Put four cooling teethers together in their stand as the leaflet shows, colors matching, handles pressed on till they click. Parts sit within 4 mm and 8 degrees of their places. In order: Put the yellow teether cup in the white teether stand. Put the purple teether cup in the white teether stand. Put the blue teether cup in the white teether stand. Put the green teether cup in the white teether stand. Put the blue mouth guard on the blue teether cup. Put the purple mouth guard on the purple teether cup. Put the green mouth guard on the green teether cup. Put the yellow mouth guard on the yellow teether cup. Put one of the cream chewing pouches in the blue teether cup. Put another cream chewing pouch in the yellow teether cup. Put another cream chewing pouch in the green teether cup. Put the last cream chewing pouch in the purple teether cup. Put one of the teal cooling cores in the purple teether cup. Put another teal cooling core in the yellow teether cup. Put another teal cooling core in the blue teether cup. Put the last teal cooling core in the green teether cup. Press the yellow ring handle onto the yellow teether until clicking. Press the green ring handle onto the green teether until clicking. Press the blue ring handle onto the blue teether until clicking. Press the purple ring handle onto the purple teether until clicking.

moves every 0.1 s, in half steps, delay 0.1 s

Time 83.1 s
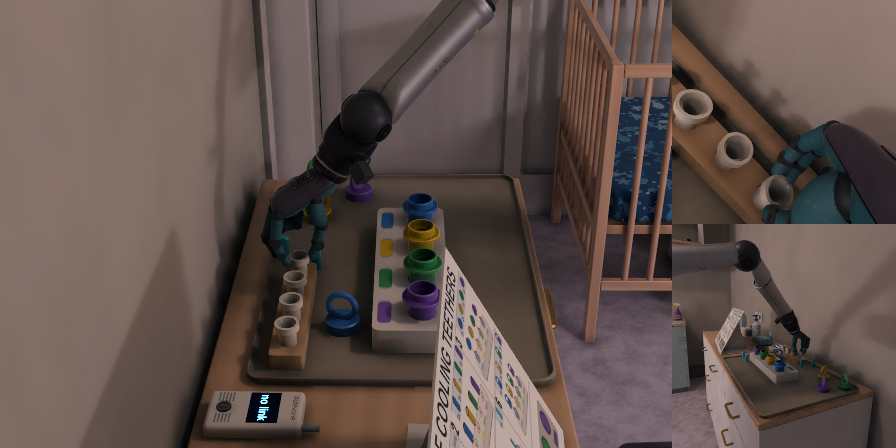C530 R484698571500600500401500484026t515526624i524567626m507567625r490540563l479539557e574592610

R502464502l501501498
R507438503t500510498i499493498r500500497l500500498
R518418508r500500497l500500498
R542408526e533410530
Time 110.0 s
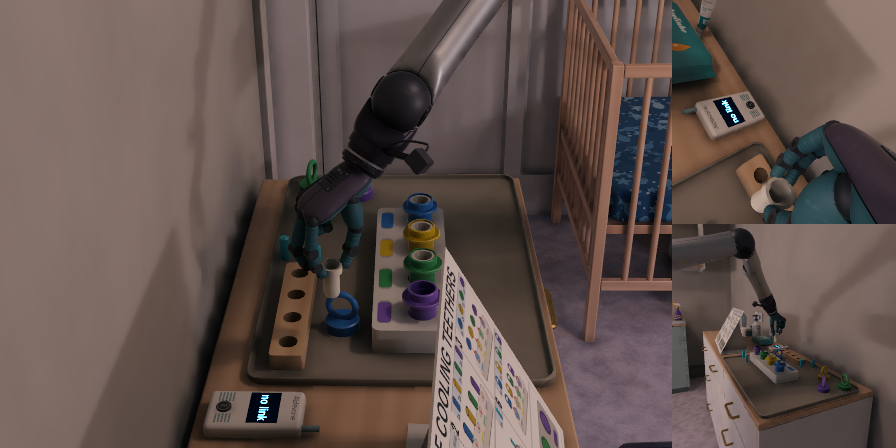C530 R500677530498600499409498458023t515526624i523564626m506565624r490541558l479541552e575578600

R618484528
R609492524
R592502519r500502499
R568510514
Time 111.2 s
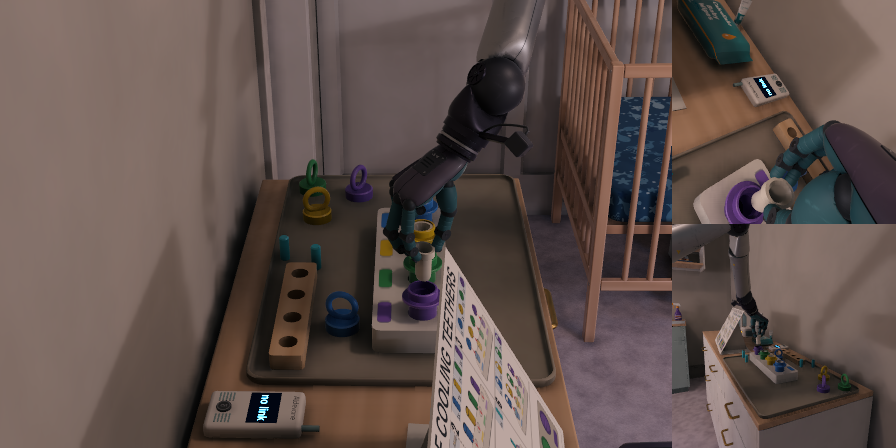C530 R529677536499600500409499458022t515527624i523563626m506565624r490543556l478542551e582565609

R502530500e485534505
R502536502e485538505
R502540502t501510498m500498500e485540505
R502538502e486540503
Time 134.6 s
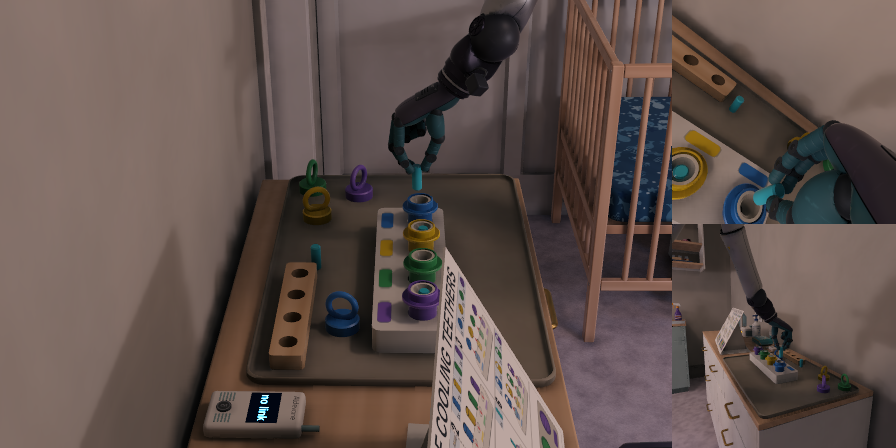C530 R533678603500600501400500509008t515535624i523558625m507557626r490543556l478541551e602555633

hold
hold
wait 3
R500498500
hold
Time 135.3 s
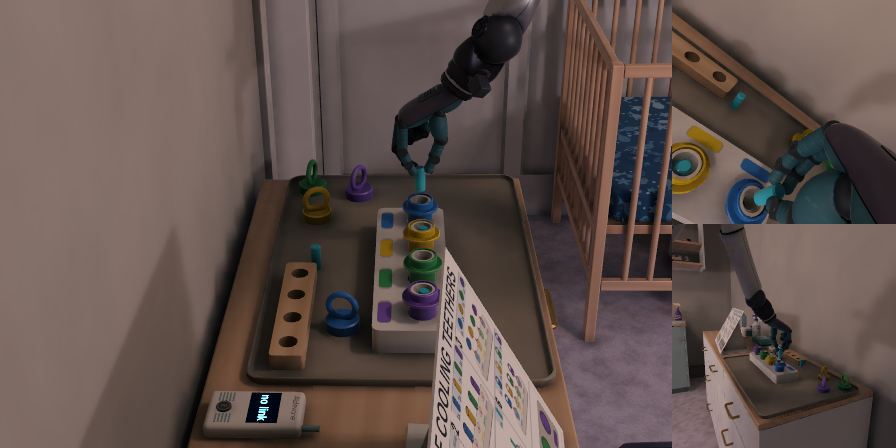C530 R533679604500600500400500509008t515534624i523558625m506557626r490543556l478541551e603555634

hold
hold
R502508500
R502516500
R502524500
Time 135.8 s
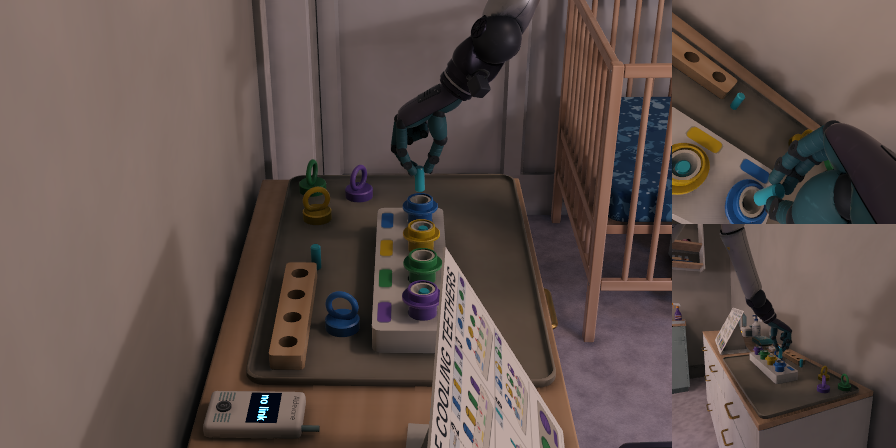C530 R533679604500600500400500509008t515534624i523558625m506557626r490543556l478541551e603555634

R502528500
R504530499t499509497e493538524
R504532499e492540522
R502530502e492536518
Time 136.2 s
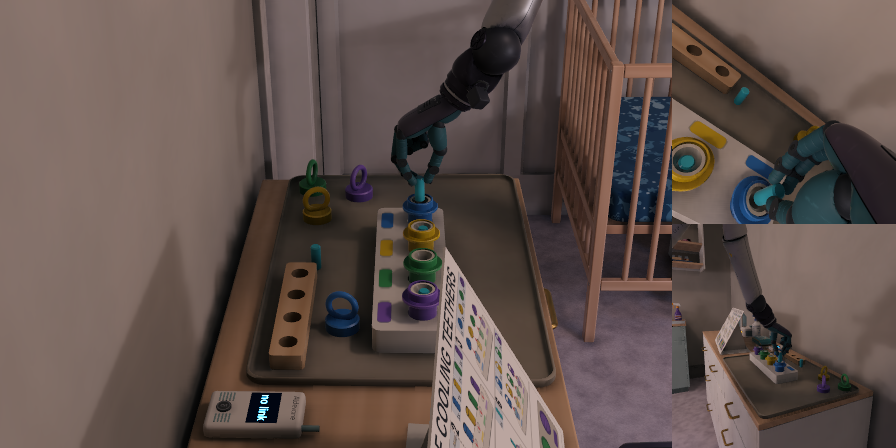C530 R533684603500600500400500509008t515534624i523558625m506557626r490543556l478541551e601560637

R500526500
R500518500
R502514500
hold
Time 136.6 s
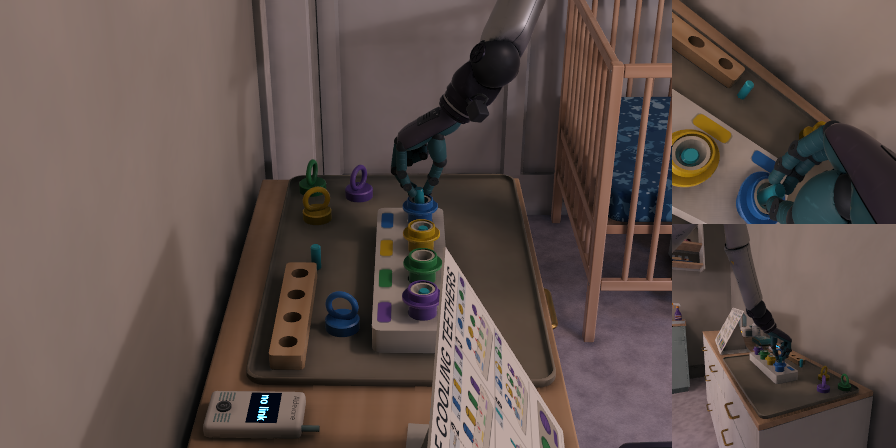C530 R533689604500600500400500509008t515534624i523558625m506557626r490543556l478541551e599566639

hold
hold
Rt500506498i500497499m500496498
R502496500t500502500i500499500m500499500
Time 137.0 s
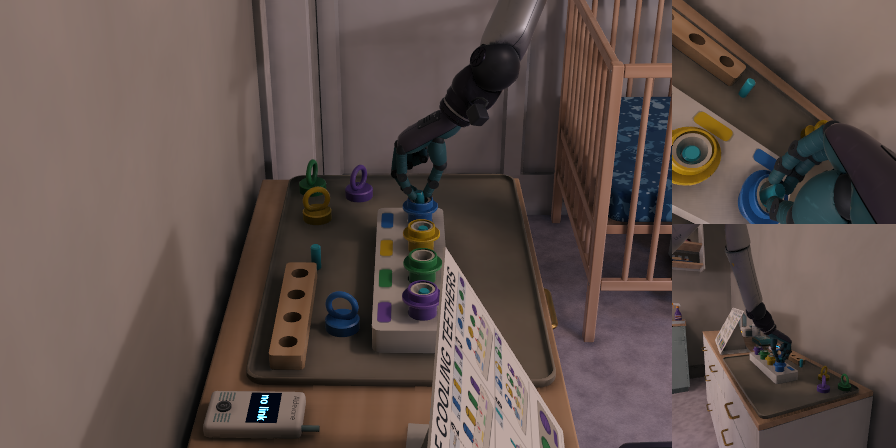C530 R533690604500600500400500510008t515534624i523558625m506557626r490543556l478541551e599567640

Rt500499500i500501500m500501500
R502494500t500497500i500504500m500503500
R499486496t500495500i500505500m500505500
R490478494t500489500i500511500m500513500r500498504l500500503
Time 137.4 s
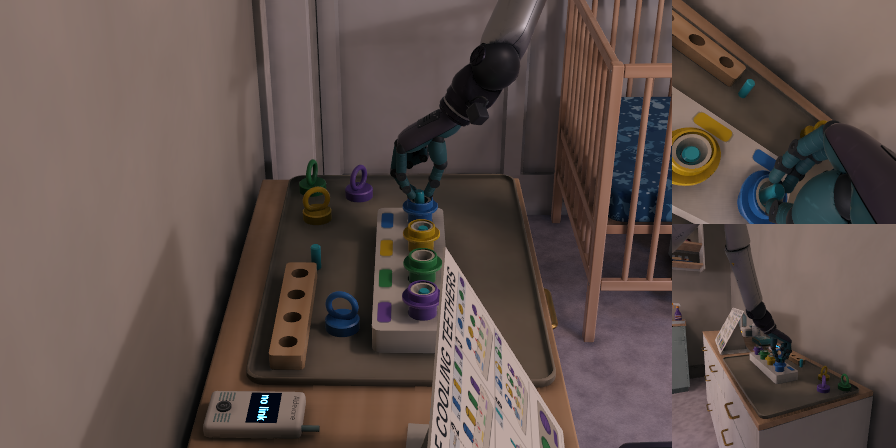C530 R533689604500600500400500509013t515532624i524560625m506559626r490543556l478541551e599566640

R470472486t500493500i500508500m500510500l500499503
R448472476r500498507l501498506
R423480465r500500504l501499504
R407490457r500500504l500500503e445502424
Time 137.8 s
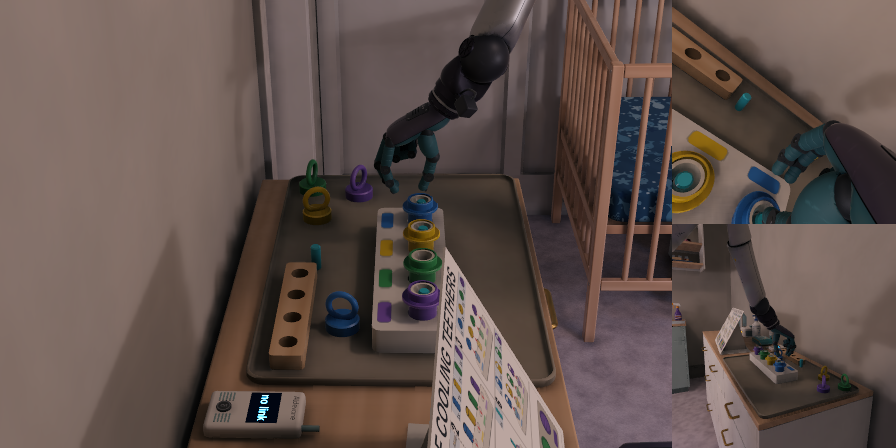C530 R527685601500600500400500510030t514524624i524569625m506570626r490541561l478540556e597562634

R398502452l500500502e440518419
R393510451r500500502e437530415
R393518451r500500502
R398524454l501500501
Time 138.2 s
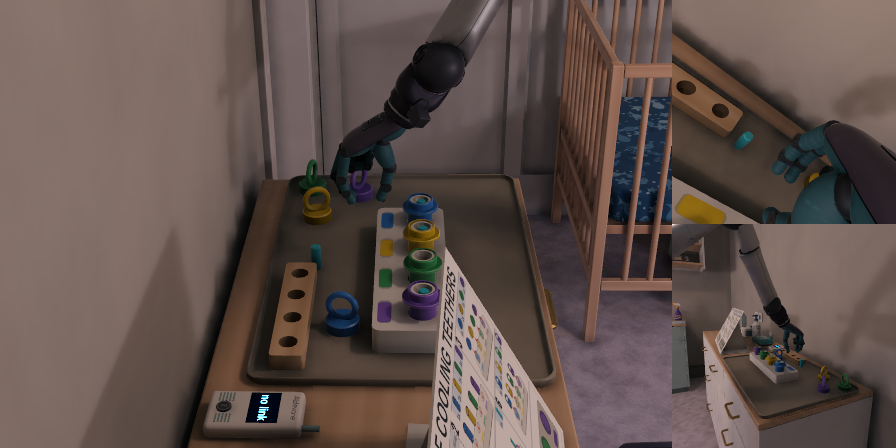C530 R509686593501600500400501510031t514524624i524569625m506570626r490541564l478540558e587564620

R412530460r500499501
R427534467
R448532478r500499501l500499501
R469528488
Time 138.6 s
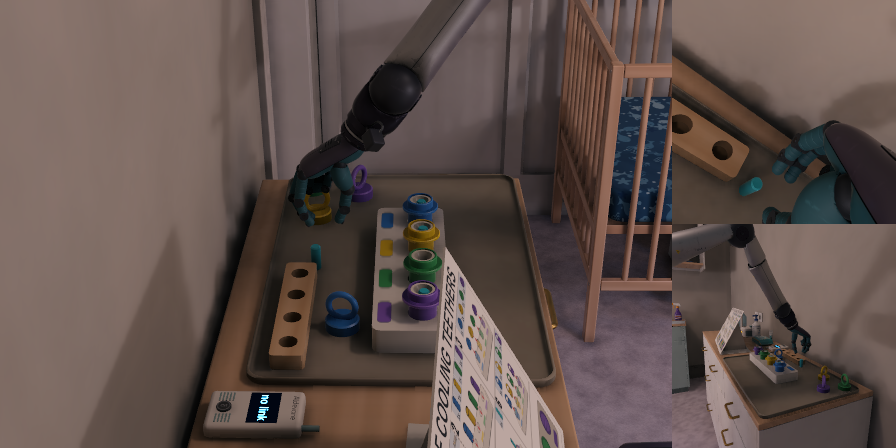C530 R493691586501600500400501509031t514524624i524569625m506570626r490540566l479540559e578573607

R487518495
hold
hold
hold
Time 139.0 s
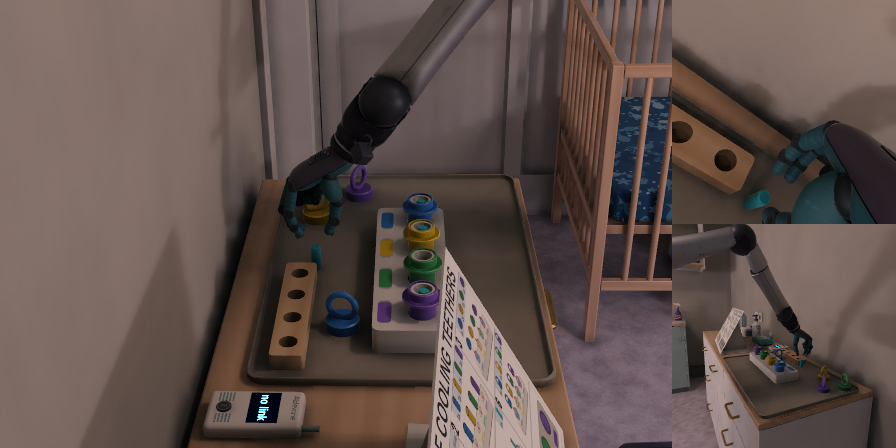C530 R490695585500600500400500509031t514524624i524569625m506570626r490540566l478539560e576579606

R502506502
R502516502498500502500
R502526502
R502530502
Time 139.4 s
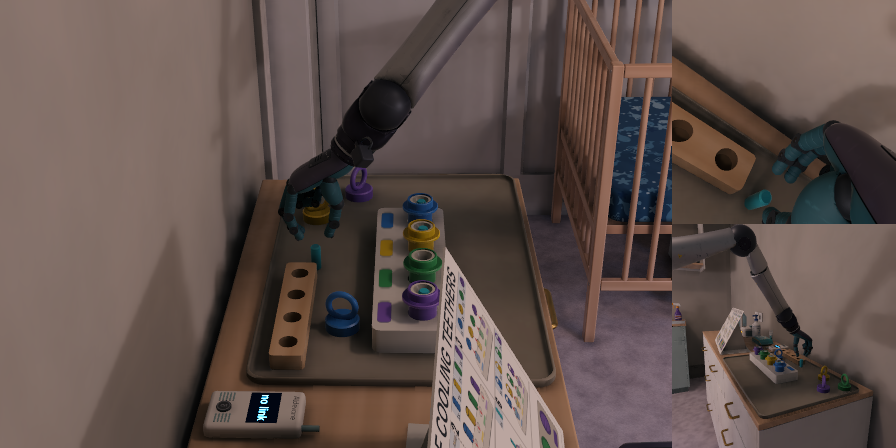C530 R490696585500600500400500509031t514524624i524569625m506570626r490540566l478539560e575580605

R502528502
R502522500
R502516500
Rt501505500i500495500m501494500
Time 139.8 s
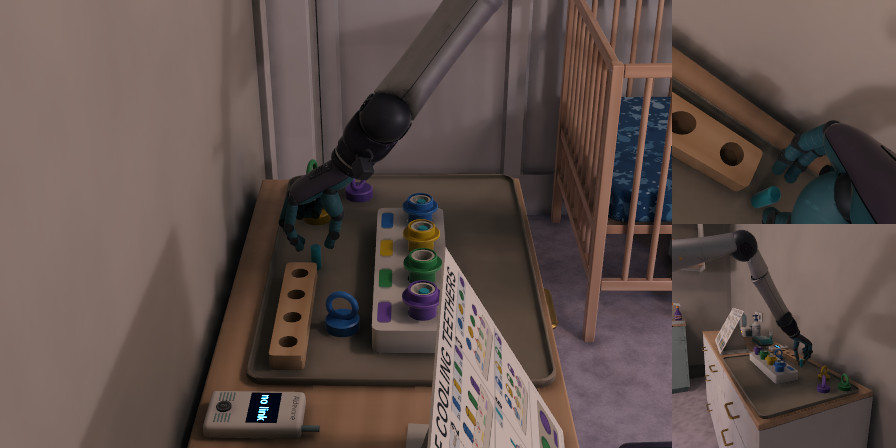C530 R490701585499600500400499509031t514524624i524569625m506570626r490540566l478539560e574583605

R502504502
Rt500505500i500495500m500494500
R504502501t500504500i500494500m500494500
Rt500504500i500495500m500494500
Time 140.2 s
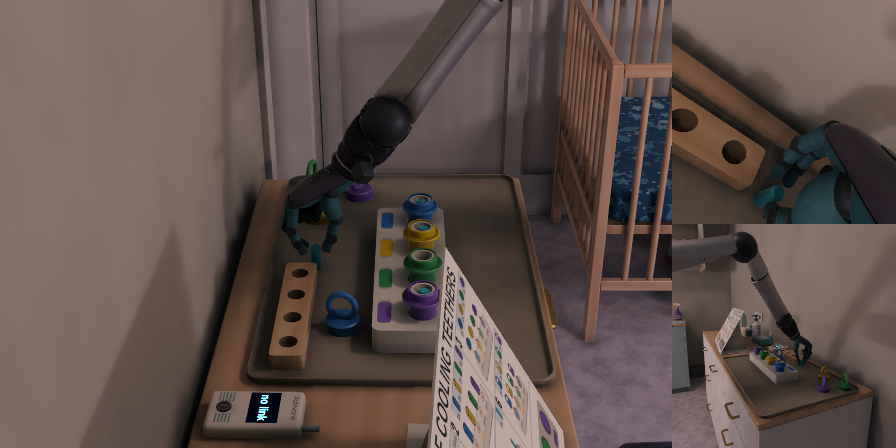C530 R490702585499600500400499509021t515528624i524565626m507564626r490540566l478539560e574584605

Rt500504500i500494500m500494500
Rt500504500i500494500m500494499
Rt500504500i500494500m500494499
Rt500500499i500494500m500499500
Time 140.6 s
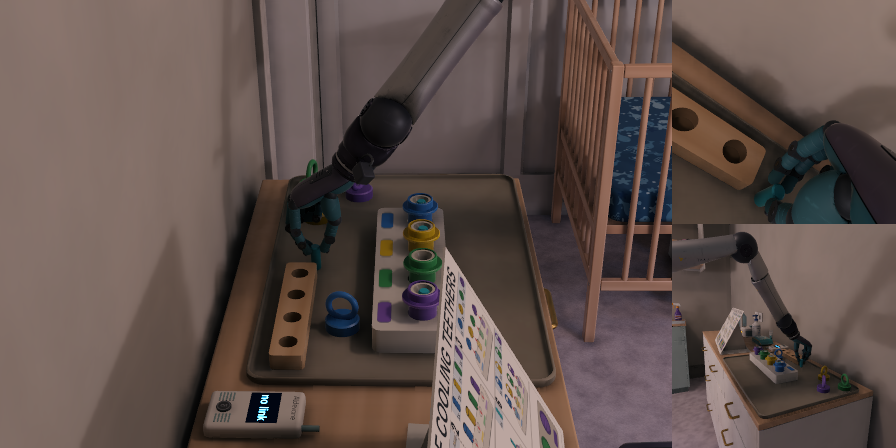C530 R490703585499600500400499509010t515532625i524558626m507557626r490540566l478539560e574585605

Rt500506498i499498499m500498499r500500499l501500499
Rt501512497i499497498m499496498r500500497l501501498
Rt501514496i499497497m499494497l501500497
R502496502t501510497i499496498m500495497r500500497l501500497
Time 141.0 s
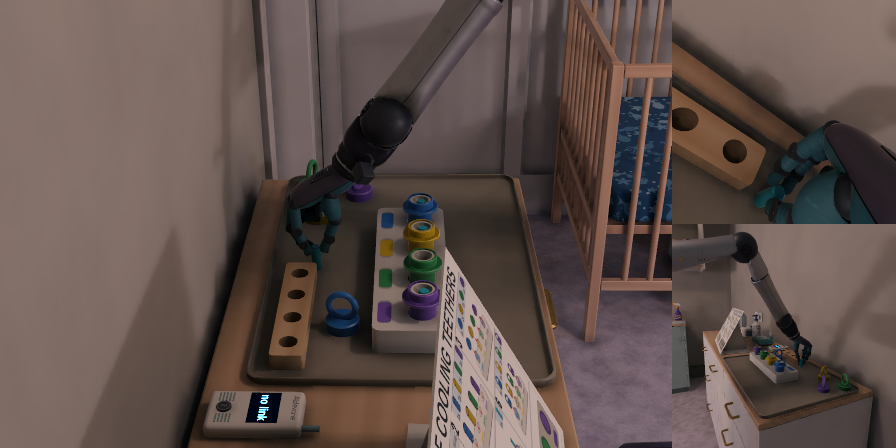C530 R490703585499600500400499509008t515533624i524557626m506557626r490540565l479539558e574585605

R502484502i499495498r500500497l501500497
R506468499r500500497
R520450490m499495498r500500497l500500498
R538436477t501510497r500500497l500500498e519438502
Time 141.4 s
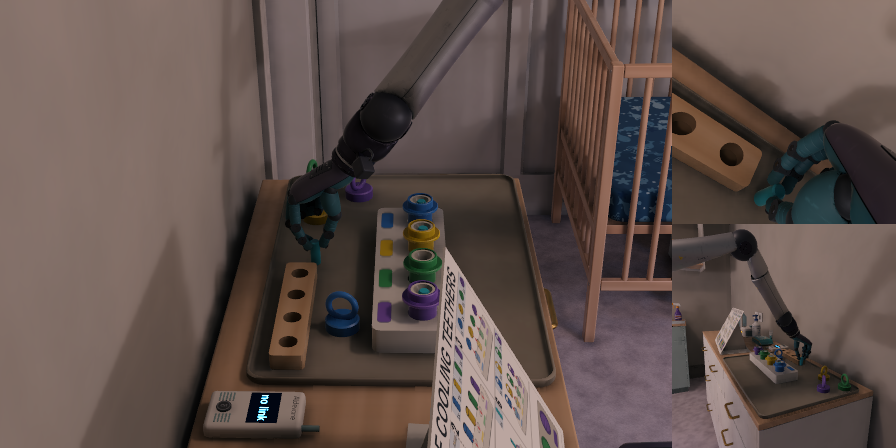C530 R490699585499600500400499510008t515533624i524557625m507556625r490540561l479539555e574583605

R561428462l500500498e527422502
R581428450r500501497l500501498e533418501
R596434441t501511497i498494498m500494498e534420497
R603442437t501512496i498493497m500494497l500501499e536426494
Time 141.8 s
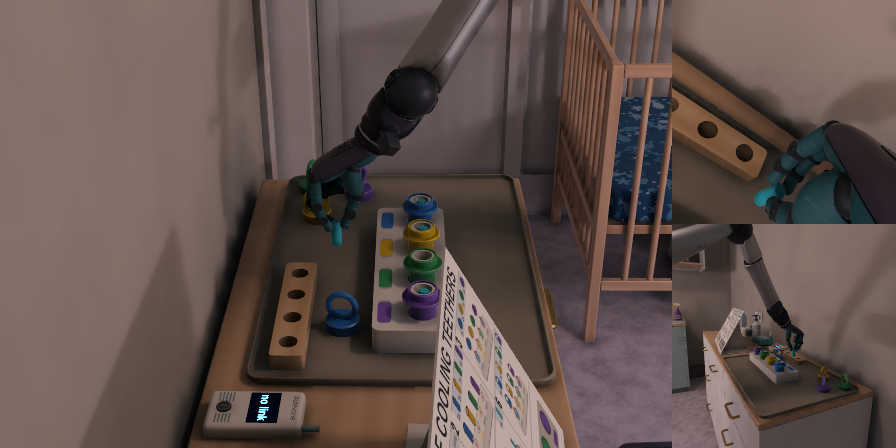C530 R501687578499600500400499510008t515534624i524557625m506556625r490540558l479540553e579570605

R607450434i498493498r500501499l500501499e533436491
R607458434e530444487
R599468438r500501499l500501499e523458485
R589480446e515470484
